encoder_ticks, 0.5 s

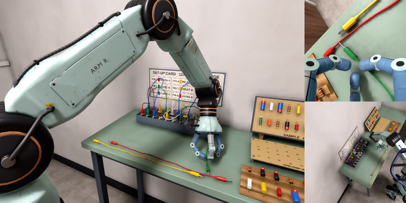R joints 10 43 85 -19 65 -32, 442 -161 25, -39 -25 -88, 74 49 -47, 16, tips 0 -16 133, 14 8 133, -15 8 132. Torso joints 231. Base. Camera -65 -344 428, 71 61 -34, 64 -76 -3
2158,2535,3010,1837,2792,1682,16,0,-16,133,14,8,133,-15,8,132,231,0,0,2048

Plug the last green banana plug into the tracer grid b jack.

2161,2534,3011,1839,2793,1684,16,0,-16,132,14,8,132,-15,8,133,231,0,0,2048
